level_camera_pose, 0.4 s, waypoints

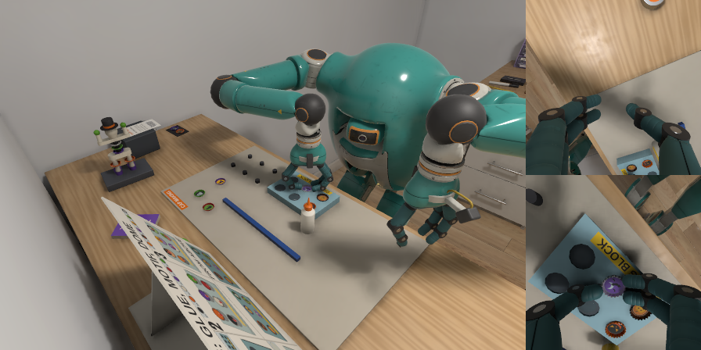R 93 532 655, 1 100 0, 100 -1 -1, 23, tips 0 -21 128, 12 19 130, -12 19 130. L 259 439 390, 1 100 0, -97 1 -25, 34, tips 0 26 146, 12 -25 146, -12 -25 147. Base. Camera 557, -3 59 81, 100 5 0
R523633414501600500600499499023t500500500i500500500m500500500 L565610348501600500403501475034t500500500i500500500m500500500 B500500500

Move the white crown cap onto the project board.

R523633414501600500600499499008t500503499i500497500m500497500 Lt500500501
